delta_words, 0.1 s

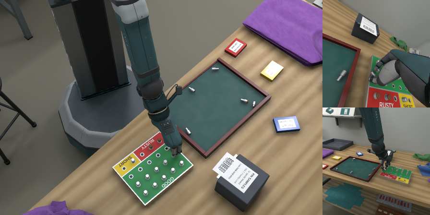R 29 1095 545, 9 100 4, 36 1 -93, 10, tips 15 29 124, 15 64 126, 6 43 74. Camera 1133, -1 84 54, 100 1 0

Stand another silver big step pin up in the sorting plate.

R right 0 close 7t500505500i500494500m500500499
